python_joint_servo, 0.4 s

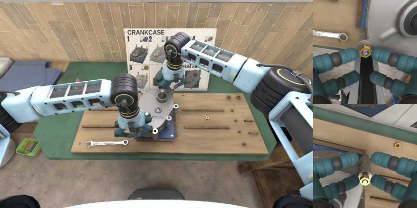R joints 77 16 -84 67 -105 83 -54, 572 -64 106, 8 2 -100, 25 -97 0, 14, tips 19 -14 109, 19 15 109, -19 16 109, -19 -15 109. L joints 69 37 -84 121 -103 93 1, 343 79 106, -8 -1 -100, 15 -99 0, 15, tips 19 15 109, 19 -15 109, -19 -15 109, -19 15 109. Torso joints 786. Base. Head 0 55. Camera 126 0 605, 57 0 -82, 0 -100 0
right.servo_j([1.351, 0.281, -1.472, 1.164, -1.833, 1.449, -0.936])
right.gripper.move(0.014)
right.move_thumb(0.019, -0.014, 0.109)
right.move_index(0.019, 0.015, 0.109)
right.move_middle(-0.019, 0.016, 0.109)
right.move_ring(-0.019, -0.015, 0.109)
left.servo_j([1.200, 0.646, -1.465, 2.109, -1.805, 1.620, 0.024])
left.gripper.move(0.015)
left.move_thumb(0.019, 0.015, 0.109)
left.move_index(0.019, -0.015, 0.109)
left.move_middle(-0.019, -0.015, 0.109)
left.move_ring(-0.019, 0.015, 0.109)
torso.move(0.786)
base.move(0.000, 0.000, 0.000)
head.move(0.000, 0.961)

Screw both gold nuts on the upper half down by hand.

right.servo_j([1.344, 0.281, -1.467, 1.161, -1.849, 1.458, -0.725])
right.gripper.move(0.000)
right.move_thumb(0.019, -0.006, 0.109)
right.move_index(0.019, 0.007, 0.109)
right.move_middle(-0.019, 0.011, 0.109)
right.move_ring(-0.019, -0.014, 0.109)
left.servo_j([1.214, 0.648, -1.485, 2.105, -1.802, 1.620, -0.192])
left.gripper.move(0.007)
left.move_thumb(0.019, 0.014, 0.109)
left.move_index(0.019, -0.010, 0.109)
left.move_middle(-0.019, -0.007, 0.109)
left.move_ring(-0.019, 0.007, 0.109)
head.move(0.002, 0.961)
